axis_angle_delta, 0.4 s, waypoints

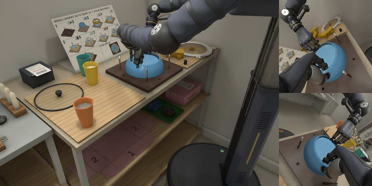R 416 -284 887, 0 0 -100, 22 98 0, 6, tips 15 34 124, 21 53 126, 3 57 126, -12 59 120, -28 54 109. L 451 -124 886, 0 0 -100, 22 98 0, 7, tips 15 -34 124, 21 -55 125, 5 -58 125, -12 -58 120, -27 -55 109. Base. Camera 291 866 1396, 13 -82 -56, -99 -15 -1

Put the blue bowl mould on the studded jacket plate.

right position: -0.1 0.0 1.1; rotation: -0.66 -0.19 -0.72 0.1; gripper: 3.6; thumb: 0.0 -1.2 0.0; index: 0.0 2.2 -0.2; middle: 0.1 1.4 0.0; ring: 0.0 1.1 0.1; little: 0.0 1.9 0.0
left position: 0.0 0.0 1.7; rotation: 0.06 -0.34 0.94 0.7; gripper: 3.5; thumb: 0.0 1.1 0.0; index: 0.0 -2.1 -0.1; middle: 0.0 -1.2 0.0; ring: 0.0 -1.4 0.2; little: 0.0 -1.9 0.0
base: 0.0 0.0 0.0
